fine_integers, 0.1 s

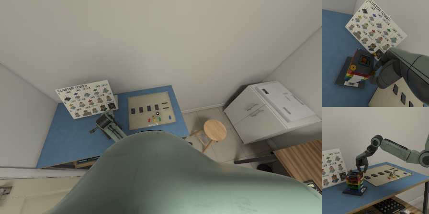R 517 299 158, 0 -1 -100, 95 31 0, 11, tips 20 36 148, 20 78 150, 8 54 75, -14 51 68. Base. Camera 97 -15 941, 52 -11 -85, -20 -98 0
51697,29865,15788,18411,25393,-99,1134,1984,3570,14791,2033,7840,15021,834,5387,7548,-1379,5149,6781,0,0,0

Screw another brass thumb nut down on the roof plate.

51650,30090,15782,14712,27733,38,1058,1990,3606,14790,2011,7604,14956,834,5392,7706,-1381,5073,6859,1,0,-8
